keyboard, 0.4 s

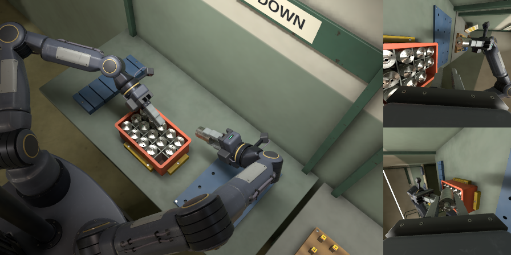R 80 956 504, -65 43 62, 31 90 -29, 35. L -76 963 559, 65 43 -63, 31 -90 -30, 21. Base. Camera 1138, 2 87 49, 100 -3 0

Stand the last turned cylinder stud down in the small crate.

R> a73 r11 w15 i11 j11 x35 L> a12 r16 w17 k11 l12
